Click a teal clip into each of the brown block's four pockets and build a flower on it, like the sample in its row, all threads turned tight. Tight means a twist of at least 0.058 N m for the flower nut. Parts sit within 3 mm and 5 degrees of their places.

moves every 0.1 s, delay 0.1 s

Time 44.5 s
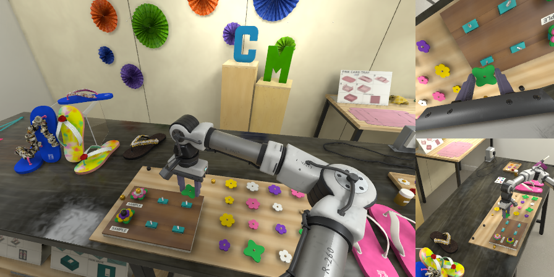C532 R476618356501600500405501533044e553570317

R454506503500487501500
R471511502500492500500
R486515501500496500500
R495513500
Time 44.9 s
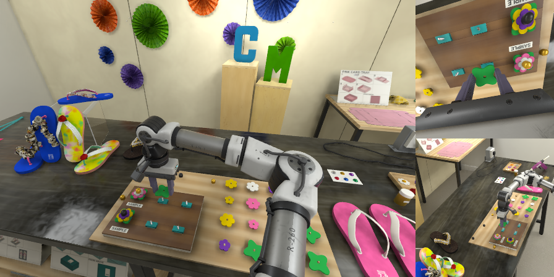C532 R459621357501600500402501518044e542571323

R499508500
hold
hold
R500500500
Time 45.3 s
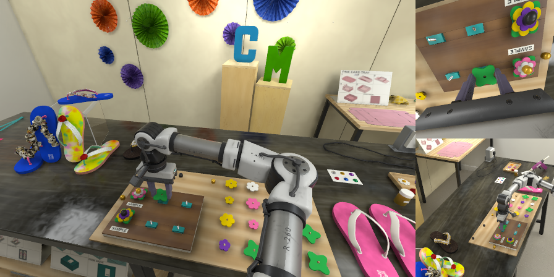C532 R459624357500600500401500517044e542573323

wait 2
R500502499500499500500
R500504498500497500500
R501508498
R501511499
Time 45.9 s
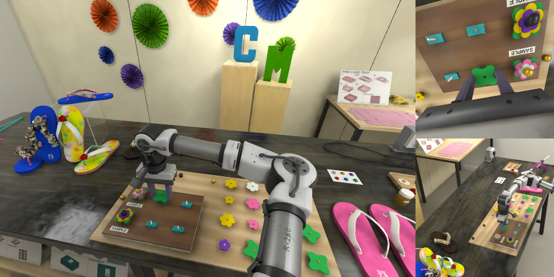C532 R459626356500600500401500514044e542573323

R500512500
R500511500
R500507500
hold
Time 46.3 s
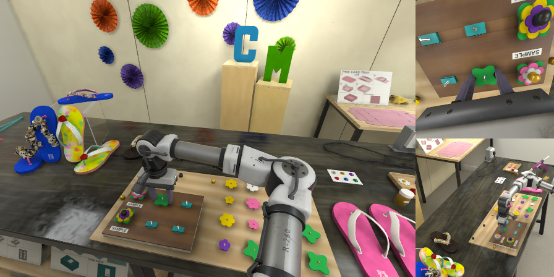C532 R459630356500600500401500514044e542575323

hold
R500501500500500500510
hold
hold
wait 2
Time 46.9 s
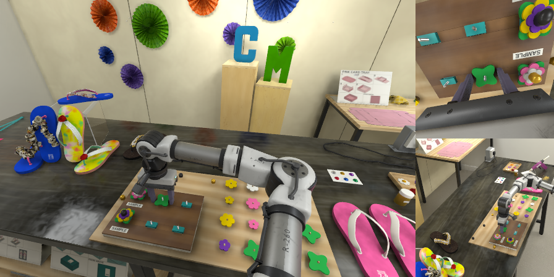C532 R459630356500600500401500514054e542576323

hold
R500492500
R502478501500501500500
R515470502500504500503
R536471504500510500500
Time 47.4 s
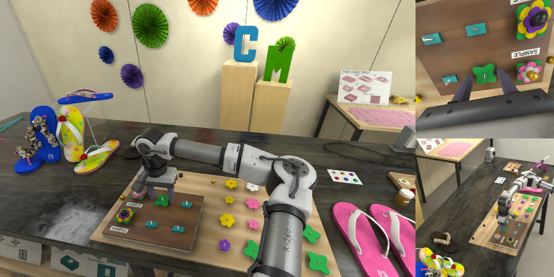C532 R460624357500600500401500515054e544572322

R555481506500515500500
R564491506500518500500
R567498506500519500500
R567500507500519500500e540504466
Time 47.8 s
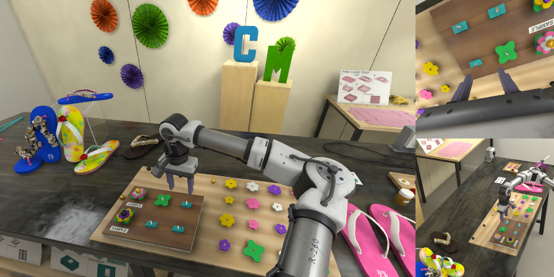C532 R482618359500600500407500537057e561570310

R568500507500518500500e536507466
R568500507500518500500e531503466
R568501507500519499500e527502467
R567500507500519499500
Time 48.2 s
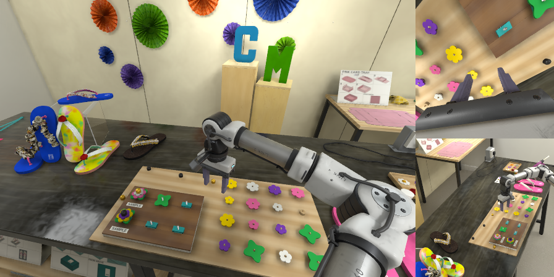C532 R511618361499600500420499560057e575571295

R567500507500519500500
R568500506500518500500
R568500506500518499500
R568500507500519499500
